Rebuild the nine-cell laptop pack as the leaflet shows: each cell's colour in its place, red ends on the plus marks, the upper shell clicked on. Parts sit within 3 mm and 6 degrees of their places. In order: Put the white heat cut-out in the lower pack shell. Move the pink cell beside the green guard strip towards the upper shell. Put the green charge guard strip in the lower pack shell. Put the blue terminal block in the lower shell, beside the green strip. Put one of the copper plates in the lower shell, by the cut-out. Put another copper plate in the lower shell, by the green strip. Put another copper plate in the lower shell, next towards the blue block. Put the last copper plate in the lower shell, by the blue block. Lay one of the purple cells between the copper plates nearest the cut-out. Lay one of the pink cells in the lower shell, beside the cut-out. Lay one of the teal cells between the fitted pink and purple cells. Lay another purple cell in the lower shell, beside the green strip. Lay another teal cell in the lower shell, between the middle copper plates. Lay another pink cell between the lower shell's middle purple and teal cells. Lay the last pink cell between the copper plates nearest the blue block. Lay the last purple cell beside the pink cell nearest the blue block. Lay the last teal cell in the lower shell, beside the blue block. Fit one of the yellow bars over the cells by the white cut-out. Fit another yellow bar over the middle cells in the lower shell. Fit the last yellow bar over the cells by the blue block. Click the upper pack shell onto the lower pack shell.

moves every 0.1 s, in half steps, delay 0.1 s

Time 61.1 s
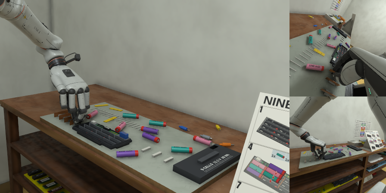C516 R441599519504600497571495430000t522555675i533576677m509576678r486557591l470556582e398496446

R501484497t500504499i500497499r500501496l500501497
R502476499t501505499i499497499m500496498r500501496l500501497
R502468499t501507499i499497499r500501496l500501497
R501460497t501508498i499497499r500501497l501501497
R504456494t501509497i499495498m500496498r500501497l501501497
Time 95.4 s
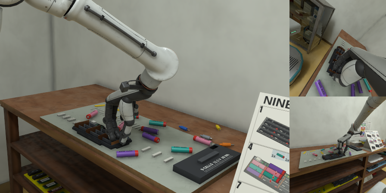C516 R483598475497600501433497574014t521548676i534584678m509584677r486558587l469557577e426491414

Rm500502501r500500503l501500502
R499488498r500500503l501500502
R499478498r500500503l501500502
R499462498l500500503
R499452498m500499500r500499502
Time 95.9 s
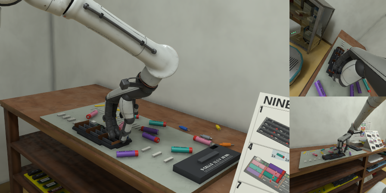C516 R483595475497600502433497574016t521548676i534584678m509586678r486558591l469556582e425490414

R500450500r500499502l501500502
R500460500
R497476499
hold
hold
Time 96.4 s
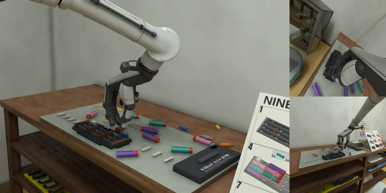C516 R483585474497600502433497574015t521548676i534584678m509585678r486557594l470556585e422489412

hold
R500498500t500498501i500504501m500500499
Rt500485503i499519504m499491492
Rt500463504i495541504m499475465
Rt501451500i491551499m500479444
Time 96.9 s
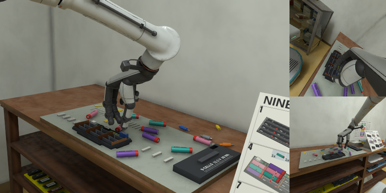C516 R483584475497600501433497574028t521539679i534597681m508578672r486557594l470556585e422489412

Rt500453495i492543494m501490443
Ri492523494m501500468
Rt500486497m501500488
Rm500501495
Rm500501496
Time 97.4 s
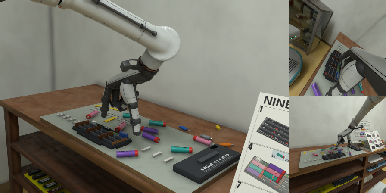C516 R483584475497600501433497574099t521484675i522648676m509561609r486557594l470556585e422489412

hold
hold
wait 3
R504500505500508500500t500508501i500490502
R511502513500516500500t500514501i500484502
R515504522502526499500t500515501i500484501
